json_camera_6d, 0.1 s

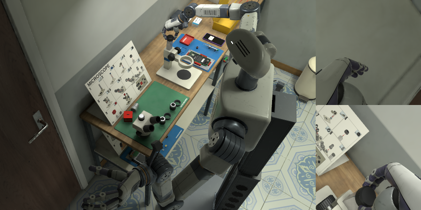R 73 -406 1795, -3 61 79, -98 -16 9, 32, tips 14 22 124, 24 69 125, 6 70 125, -10 42 57, -22 41 51. L -178 210 790, -98 -13 -17, -7 -53 84, 96, tips 15 12 123, 21 -106 124, 4 -106 125, -13 -107 122, -28 -104 102. Base. Camera 2241, 4 -61 -79
{"right": {"position": [0.073, -0.406, 1.795], "rotation": [-0.184, 0.776, -0.604, -0.983, -0.164, 0.088], "gripper": 0.032, "thumb": [0.014, 0.022, 0.124], "index": [0.024, 0.069, 0.125], "middle": [0.006, 0.070, 0.125], "ring": [-0.010, 0.042, 0.057], "little": [-0.022, 0.041, 0.051]}, "left": {"position": [-0.178, 0.210, 0.790], "rotation": [0.198, -0.836, -0.512, -0.073, -0.533, 0.843], "gripper": 0.096, "thumb": [0.015, 0.012, 0.123], "index": [0.021, -0.106, 0.124], "middle": [0.004, -0.106, 0.125], "ring": [-0.013, -0.107, 0.122], "little": [-0.028, -0.104, 0.102]}, "base": [0.000, 0.000, 0.000]}

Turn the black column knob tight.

{"right": {"position": [0.075, -0.406, 1.795], "rotation": [-0.474, 0.687, -0.550, -0.880, -0.392, 0.268], "gripper": 0.017, "thumb": [0.016, 0.039, 0.121], "index": [0.023, 0.061, 0.123], "middle": [0.005, 0.060, 0.122], "ring": [-0.011, 0.042, 0.056], "little": [-0.021, 0.041, 0.052]}, "left": {"position": [-0.177, 0.211, 0.790], "rotation": [0.198, -0.836, -0.512, -0.074, -0.534, 0.842], "gripper": 0.096, "thumb": [0.015, 0.012, 0.123], "index": [0.021, -0.106, 0.124], "middle": [0.004, -0.106, 0.125], "ring": [-0.013, -0.107, 0.122], "little": [-0.028, -0.104, 0.102]}, "base": [0.000, 0.000, 0.000]}
